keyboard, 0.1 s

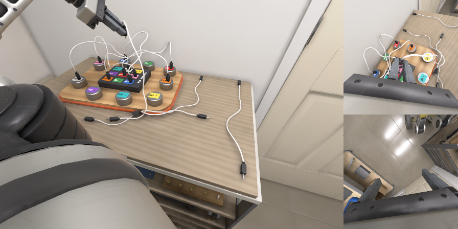R 479 132 -169, 0 100 0, -66 0 75, 110. L -161 148 552, 57 73 38, 8 41 -91, 12. Base. Head 49 44. Camera 424, 0 69 73, 100 0 0

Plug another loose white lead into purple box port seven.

L> a19 f9 w8 k5 q4 l3 x12
